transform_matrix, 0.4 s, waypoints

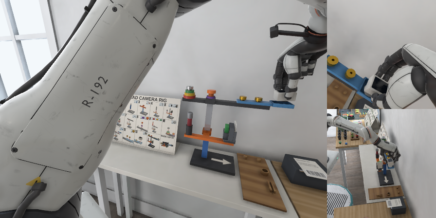R 769 -207 378, 13 -5 -99, 93 34 11, 37, tips 20 36 176, 33 94 178, 9 95 177, -15 61 79, -32 59 72. Camera 74 -211 481, 72 62 -31, 65 -76 1
matrix: -0.332 0.934 0.131 0.769 0.939 0.341 -0.052 -0.207 -0.093 0.106 -0.990 0.378; gripper: 0.037; thumb: 0.020 0.036 0.176; index: 0.033 0.094 0.178; middle: 0.009 0.095 0.177; ring: -0.015 0.061 0.079; little: -0.032 0.059 0.072

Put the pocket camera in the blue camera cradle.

matrix: -0.332 0.934 0.131 0.769 0.939 0.340 -0.043 -0.205 -0.085 0.109 -0.990 0.379; gripper: 0.022; thumb: 0.022 0.054 0.172; index: 0.032 0.083 0.175; middle: 0.009 0.088 0.175; ring: -0.015 0.061 0.080; little: -0.031 0.059 0.072
